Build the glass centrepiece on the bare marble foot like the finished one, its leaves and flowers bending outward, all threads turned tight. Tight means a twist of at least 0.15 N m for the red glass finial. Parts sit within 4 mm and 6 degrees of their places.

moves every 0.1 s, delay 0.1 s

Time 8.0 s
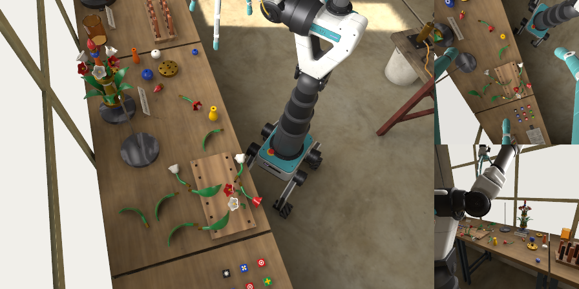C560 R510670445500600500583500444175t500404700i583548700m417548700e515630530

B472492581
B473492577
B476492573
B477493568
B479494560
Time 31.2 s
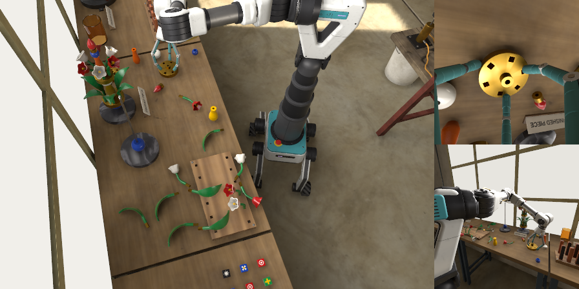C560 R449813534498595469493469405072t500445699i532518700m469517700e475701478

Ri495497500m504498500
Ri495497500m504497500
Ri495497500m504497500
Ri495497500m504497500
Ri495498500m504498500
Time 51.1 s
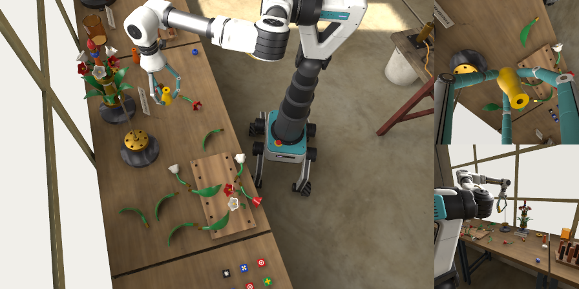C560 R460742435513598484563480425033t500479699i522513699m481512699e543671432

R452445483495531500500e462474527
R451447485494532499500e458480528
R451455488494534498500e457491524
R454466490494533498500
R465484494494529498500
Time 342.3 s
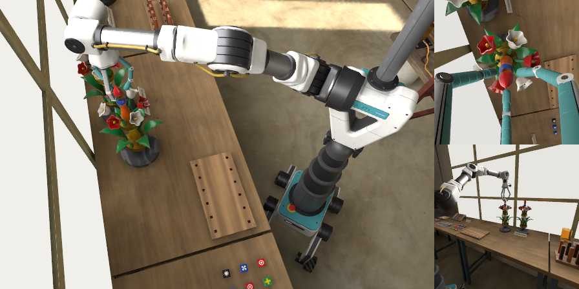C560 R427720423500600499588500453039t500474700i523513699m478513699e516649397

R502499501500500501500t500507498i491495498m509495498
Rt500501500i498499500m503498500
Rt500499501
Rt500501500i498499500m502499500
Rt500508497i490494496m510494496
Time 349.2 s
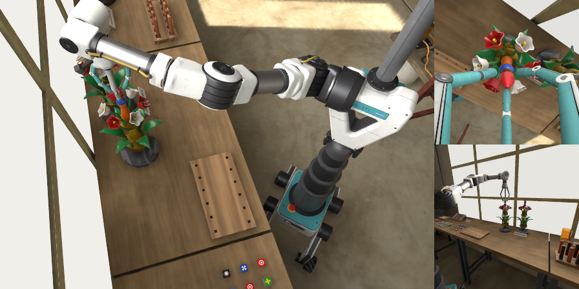C560 R427720423499600500461500592038t500474699i522513699m478513700e509667386

R502499500501432500500
R502499500501432500500e499493509
R502498501501432500500
R503498501500432500500
R502498501500432500500e499494510
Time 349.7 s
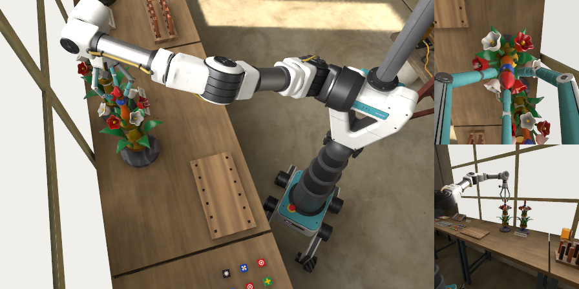C560 R427720423500600500401500517039t500474699i523513699m478513700e510663387

R502499500500432500500
R502499500500432501500e500492511
R502499500500432501500
R502498500500432501500e500492511
R502498500501432500500
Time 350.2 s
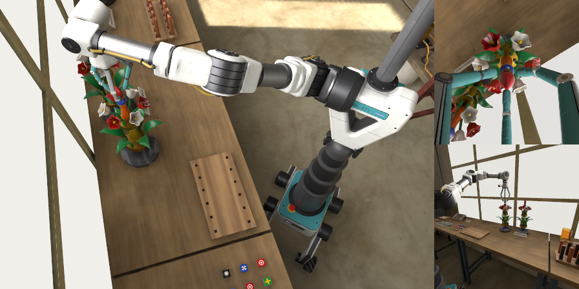C560 R427721423499600499433499426039t500474699i523513699m478513700e512659389

R502498500501432500500e499492512
R503499501501432500500t500502500i498499500m503498500
R503499501500432501500t500508500i493496500m505497500
R503498501500432501500t500510500i491495500e499492513
R502498500500432501500t500504500i496498500m505497500
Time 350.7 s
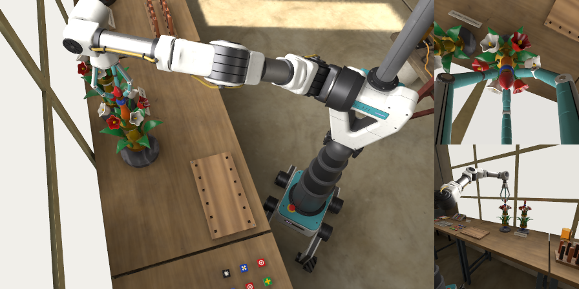C560 R427720423500600500516500401034t500477699i521512699m480511700e514654392

R502498500501435501500t500499500i496498500m505497500e499492515
R502499500501454500500t500506498i494495497m507496497
R502499500500477500500t500513496i487491495m514494495
R502500501500500500500i486491494m515493494
R502500501500516500500
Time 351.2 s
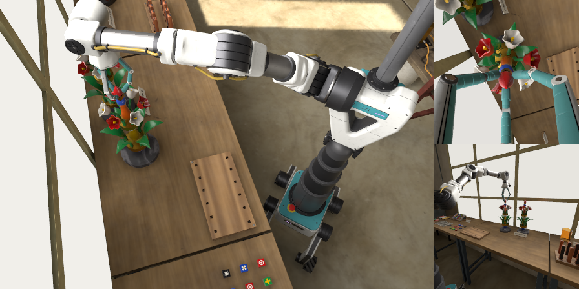C560 R427720423500600500582500442023t500482699i515509699m484508699e515650396

R503500501500536500500i486491495m514492495
R502500500500552500500t500512496i484490494m516491494e490513496
R502500501500563500500t500514496i482489493m518490493
R502500501499568500500t500516495i480488492m520488492
R502500501499569500500e489516496
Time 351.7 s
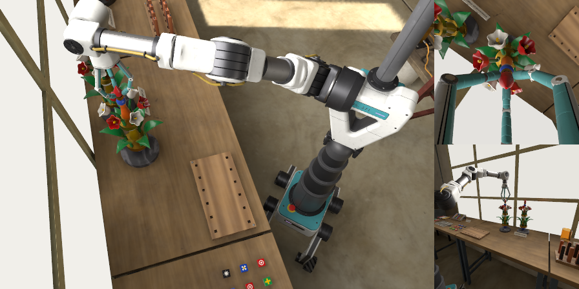C560 R427720423499600500533500406022t500483699i514510699m484509699e514653394

R502499500499569500500t500515495
R503499501500569500500
R502500501500569500500e490515497
R502499500500569500500
R502499501499569500500
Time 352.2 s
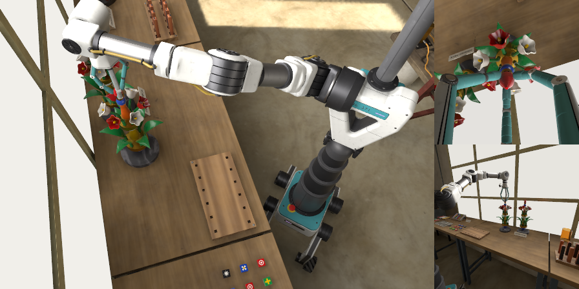C560 R427721423499600500437500422022t500483698i514510699m484509699e512658389

R502499501499569500500e490513501
R502499501499569500500
R502499501499568500500
R502499501499568500500e491513501
R502499501499569500500
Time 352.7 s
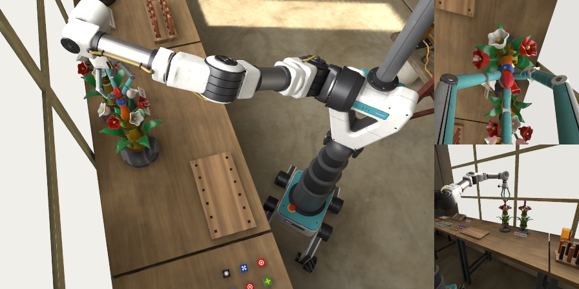C560 R427720423499600500400499502022t500483698i515510699m485509699e510662387

R502499501499569500500e492511502
R503499501500569500500
R503499501500569499500e492511503
R502499501499569500500
R502499501499569500500
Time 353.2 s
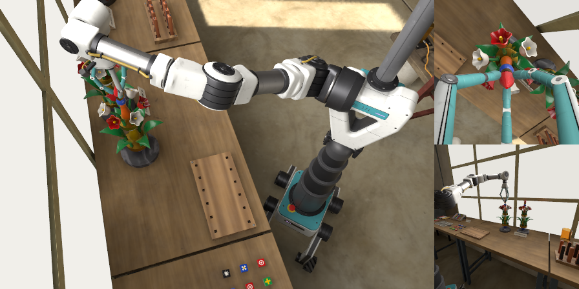C560 R427721423499600500448499586022t500483698i515510699m485509699e509667386

R503499501499569500500e492510503
R502499501500569500500i479489491m518488492
R503499500500569500500e492508504
R503499501500569500500
R502499500499569500500e493507505
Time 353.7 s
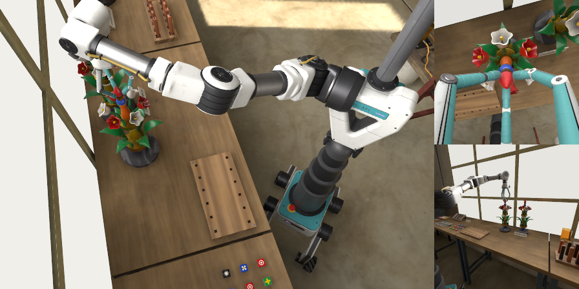C560 R427721423499600500554500584022t500482698i514509699m485508699e507670385

R502499501499569500500
R502499500499568500500
R503499500500565500500t500510497i486492495m513492495e494507504
R502499500500546500500
R502498500500525500500t500511497i485491495m514492495
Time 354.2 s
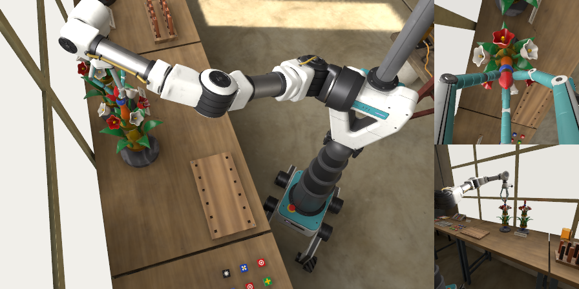C560 R427721423499600500600501510022t500482698i514510699m484508699e506673384

Rt500511497i486492495m513493495
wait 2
Rt500508498i489494496m510494497
Rt500503499i496498499m503498499
Rt500499500i501500500m499500500
R503499501500496500500t500499500i501501500m499501500
R503499501500479500500t500498500i501501500m499501500
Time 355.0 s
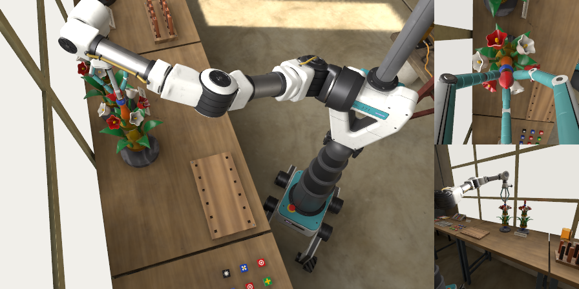C560 R427721423500600500599500488025t500481699i516510699m483509699e506672385

R503499501500458500500t500498500i502501500m498501500
R502499500500442501500t500495500i505503500m496503500e497498506
R502498500500436501500t500494500i506502500m496503500
R502498500500435501500t500496500m497502500e499495506
R503498501501434500500m498501500
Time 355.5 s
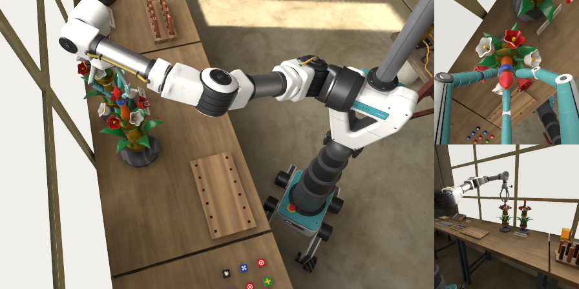C560 R427721423499600500590501544036t500475699i520513699m479512699e507672385

R502499501501434500500e498495507
R502499500501434500500
R502499500500434501500t500500501
R503498500500434500500e499495508
R502499501500434500500
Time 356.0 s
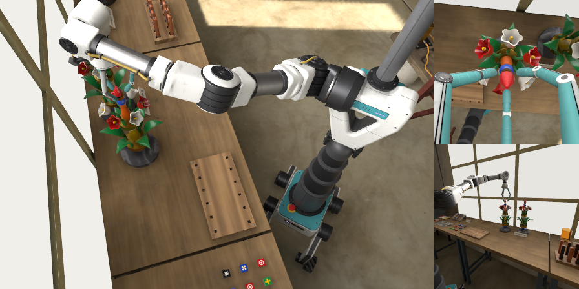C560 R427721423499600500515500599039t500474699i522513699m477513699e508669385

R502498501500434500500
R502498501500434501500e498495508
R502498501500434501500
R502499500501435501500e499493508
R502499501501435500500
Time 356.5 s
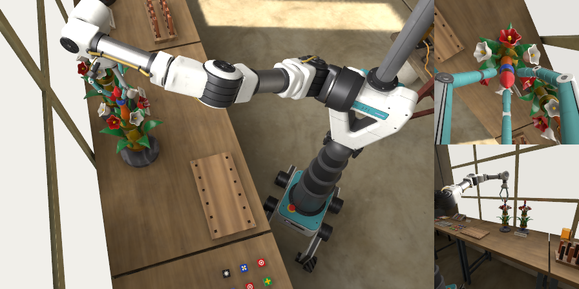C560 R427721423499600499421500561039t500474700i522513699m477513699e509665386

R502499500501434500500
R502498501500434500500e498494510
R502498500500434500500
R503498501500434500500e499493510
R503499501501434500500
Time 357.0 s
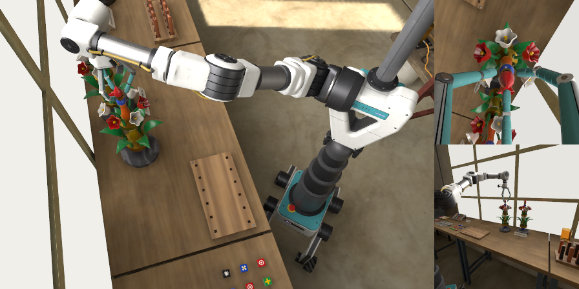C560 R427721423500600499405500469039t500474700i522513699m477513699e511661388

R502499500500434501500e500492510
R502499500500435501500
R502498500500435501500e500491512
R502498501501434501500
R502498500501434500500t500504500i498499500m502499500e499493513
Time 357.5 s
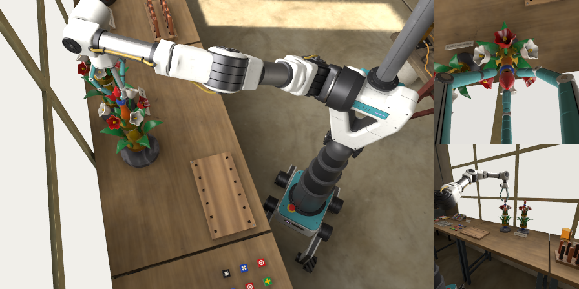C560 R427721423499600499471499404039t500474700i522513699m477513699e512657390

R502499500501434500500t500506500i493496500m507496500
R502499500500434500500t500506500i491495500m509495500
R502499501500434501500t500506500i496498500m504498500e499493513
R502498500500438501500t500505500i497498500
R503499501501456501500t500506498i494494497m508496497
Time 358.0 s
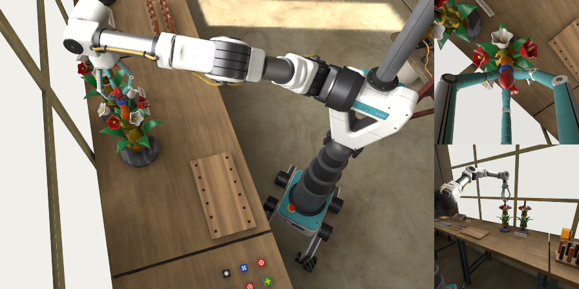C560 R427721423500600499563500422026t500481700i516511700m483509700e514653394

R503499500500478500500t500511495i485490494m517491494
R502500500500500500500t500516494i480488492m523487491e494504505
R502500500500516500500m522488491e493506503
R502500500500536500500m521489492
R502500500500552500500t500515495i480490493m520488492
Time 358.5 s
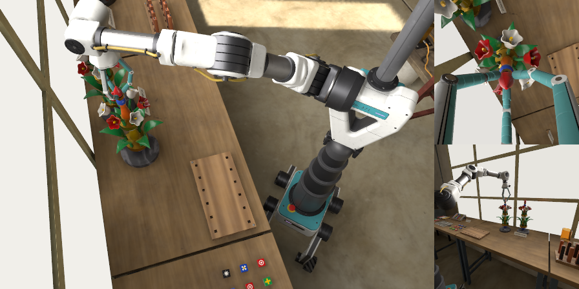C560 R427721423500600500578500437022t500482699i515508699m484509699e515651395

R502500500500563500500i480491493e489516495
R502499500500567500500
R502499501499569500500
R502499501499570500500e489516497
R502499501499569500500
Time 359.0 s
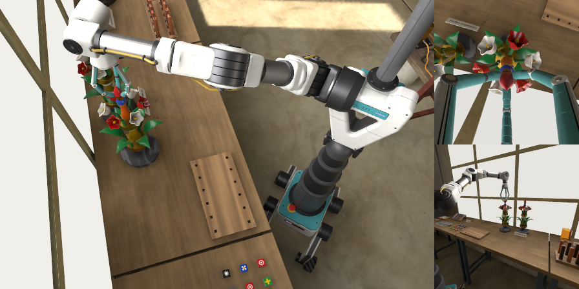C560 R427721423499600500493500400022t500483699i515509699m485510699e513655391

R502499501500569500500i479491492m520486492e490514498
R502499501500569499500
R502499500500569499500e490514500
R502499501499569500500
R502499501499569500500
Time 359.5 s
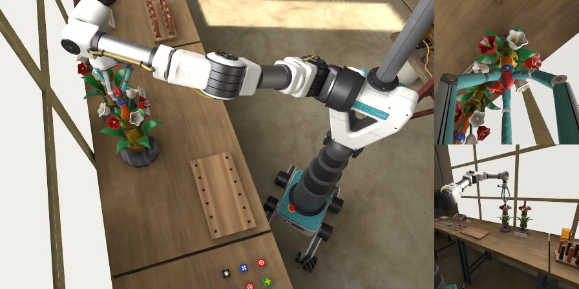C560 R427721423500600500412500453022t500483699i514509699m484509699e511660389

R502499501499569500500i479492492e491514500
R502499501500569500500
R502499501500568500500e492510502
R503499501500568500500
R503499501499569500500
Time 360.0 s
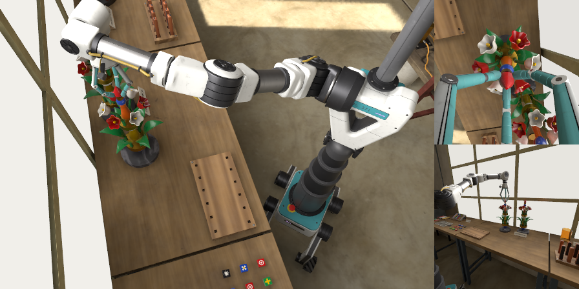C560 R427721423499600500409499541022t500483699i514509699m484509699e509665386

R503499502499569500500e492511503
R503499501499569500500
R503499501499569500500e492509504
R503499501499569500500i478493492
R503499501499569500500e491508505
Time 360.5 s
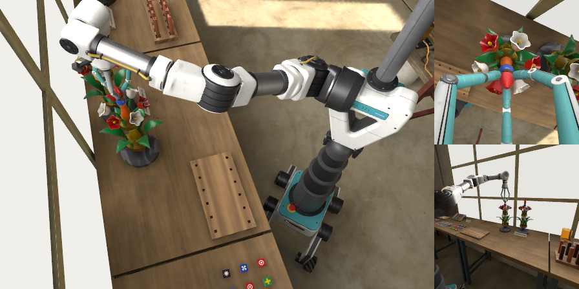C560 R427721423499600500486500599022t500483699i515509699m484509699e508668385

R503499501499569500500
R503499501499569500500
R503499501499569500500e492508505
R503499500500569499500
R503498500500569499500
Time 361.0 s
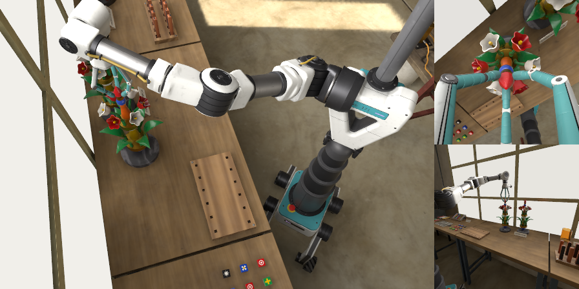C560 R427721423499600500577501564022t500483699i514510699m484508699e507671384

R503499500500565500500e493506505
R503499500500546500500
R503498500500525501500t500511497i482494494m517490494
Rt500513496i480493493m520489492
Rt500514496m521489492
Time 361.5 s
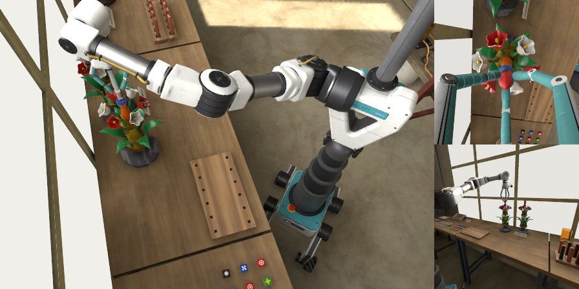C560 R427721424500600500599500489022t500482699i513510699m483508699e506673384

Rt500509497i486496495m516491494
Rt500507498i489497497m512493496
Rt500502499i496499499m504498499
Rt500499500i501500500m499500500
Rt500499500i501501500m499501500
R502499500500496500500t500499500i501501500m499501500
R502499500500478500500t500498500i501501500m498501500
R502499500500458500500t500494500i505503500m495503500
R503499501500442500500i506503500
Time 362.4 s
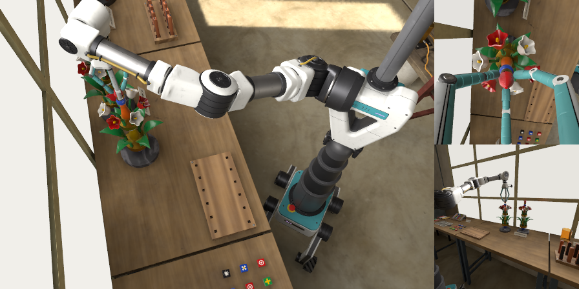C560 R427721423499600500600501495028t500480699i516511699m481510699e506673384

R503499501500436500500i505502500e497497507
R502499501500435500500i503500500m499501500
R502498500500434500500m500501500e499493508
R502498501500434501500
R502498500500434501500
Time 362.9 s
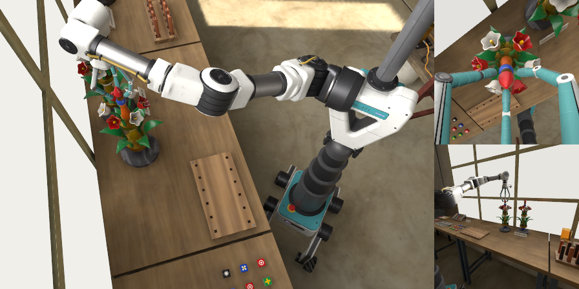C560 R427721423500600500567500575039t500474699i523513699m477513699e507671385

R502498501500435501500e498496507
R502499500501435500500
R502499501501434500500e499494508
R502499501501434500500
R502498501500434500500
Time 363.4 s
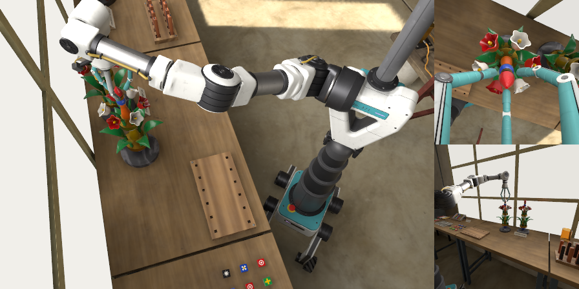C560 R427721423499600500486500599039t500474699i523513699m477513699e508668385

R503498501500434500500e498495508
R502499500500434500500
R502499500500434501500e499493508
R502499500500435501500
R503498501500435500500e499493510
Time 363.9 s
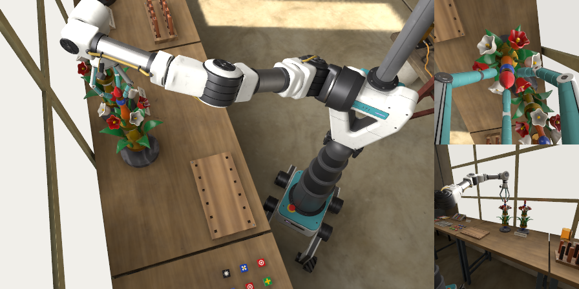C560 R427721423500600500407500536039t500474699i523513699m477513699e509664386

R503498501501434500500
R502498501501434500500
R502499500500434501500e499494510
R502499500500435501500
R502499500500434500500e500491513
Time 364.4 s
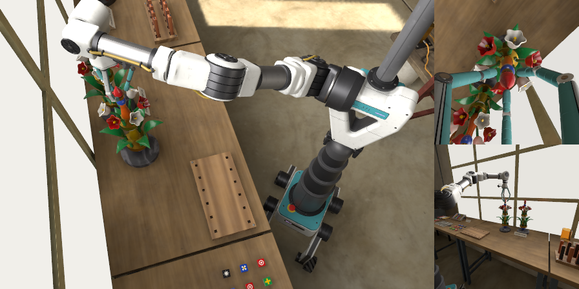C560 R427721423500600500412500452039t500474699i523513699m477513699e511661388

R503498500501434500500
R502498500501434500500
R502498501501435501500t500501500i498499500m502499500e499494510
R502499500500435501500t500507500i493496500m507496500
R502498500500434501500t500500501i499499500m502499500e499491514
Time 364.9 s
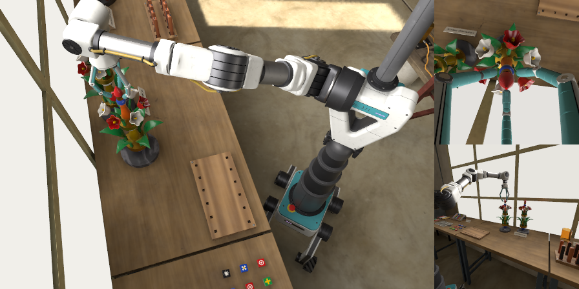C560 R427721423500600500500500400039t500474699i522513699m477513699e513656391

R503498501500434500500t500505499i493496498m507496498
R502499501501438500500t500501500i499499500m502499500
R502499501501456500500t500505500i497498500m504498500e497497511
R502499500i498499501m498501501
R502499500500500501500t500504500
